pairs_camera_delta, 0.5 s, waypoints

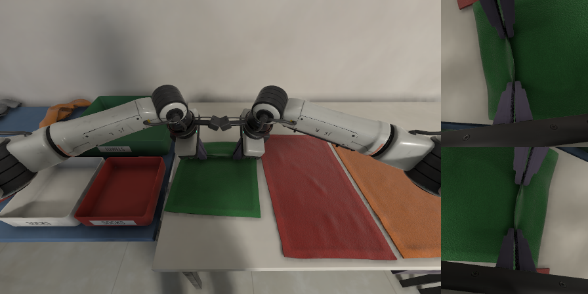R 56 26 592, -18 43 88, 0 -90 44, 5. L -60 25 592, 17 44 88, 0 90 -44, 4. Base. Head 0 46. Camera 1286, 0 -70 -72

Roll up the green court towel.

R: position x=+1 y=-5 z=-1 rotation rx=-0.6 ry=+0.1 rz=+0.0 grip=-4 | L: position x=+0 y=-5 z=-1 rotation rx=-0.7 ry=+0.2 rz=-0.2 grip=-3 | base forward=+0 left=+0 turn_left=+0.0 | head pan=+0.0 tilt=-0.1
